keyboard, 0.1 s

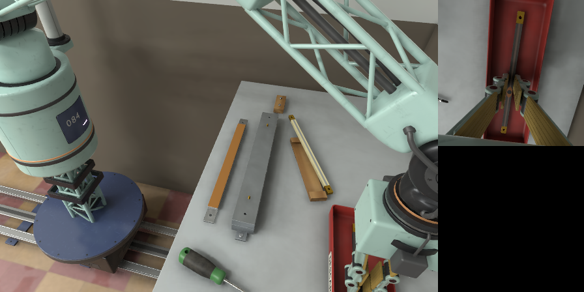R 261 572 233, 0 100 0, 96 0 -28, 13. Camera 600, 0 68 73, 100 1 0

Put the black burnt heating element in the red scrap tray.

> z13
